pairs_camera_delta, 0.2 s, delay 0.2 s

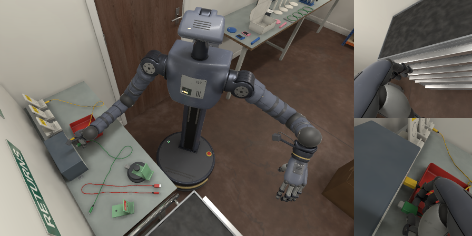R -564 155 1197, -22 70 68, -68 -61 42, 6, tips 19 32 107, 18 60 109, 7 46 62, -11 43 55, -22 42 50. L 412 259 809, -4 61 80, 31 -75 58, 96, tips 15 12 123, 21 -106 124, 4 -106 125, -13 -107 122, -28 -104 102. Base. Camera 1107, 4 -61 -79

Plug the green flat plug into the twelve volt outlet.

R: position x=-7 y=+4 z=-4 rotation rx=+0.2 ry=-0.6 rz=-0.3 grip=-6 thumb thumb_x=+0 thumb_y=+12 thumb_z=-6 index index_x=+2 index_y=-12 index_z=-6 middle middle_x=+0 middle_y=+0 middle_z=+0 ring ring_x=+0 ring_y=+0 ring_z=+0 little little_x=+1 little_y=+0 little_z=+0 | L: position x=+0 y=+0 z=+0 | base forward=+0 left=+0 turn_left=+0.0
